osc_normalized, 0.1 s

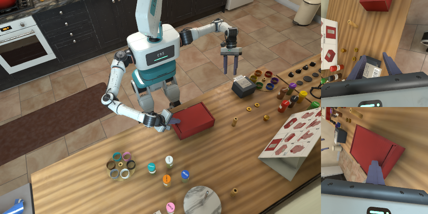R 529 -76 94, -12 71 -69, 24 -66 -71, 0. L 389 400 165, 49 -21 -85, -83 -42 -37, 58. Base. Camera 1149 -398 1166, -57 20 -80, 42 90 -7

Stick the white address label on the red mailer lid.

[0.000, 0.000, 0.000, 0.000, 0.000, 0.000, 1.00, -0.068, 0.146, -0.022, 0.043, -0.140, -0.089, 0.10, 0.000, 0.000, 0.000]
